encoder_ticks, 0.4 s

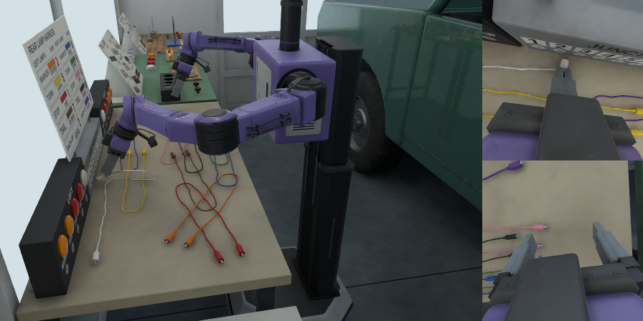R joints 106 110 82 136 -72 -91 54, 400 -410 120, 42 0 -91, 0 -100 0, 94. L joints 87 34 86 93 -96 -84 90, 625 112 52, 50 0 -87, 0 -100 0, 1. Torso joints 713. Base. Camera 423 1214 626, -16 -87 -46, -98 18 0
3256,3300,2985,3590,1227,1008,2659,94,3042,2434,3027,3109,961,1093,3069,1,713,0,0,2048

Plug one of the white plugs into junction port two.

3257,3301,2985,3591,1228,1007,2659,94,3068,2463,3029,3163,989,1071,3076,17,713,0,0,2048
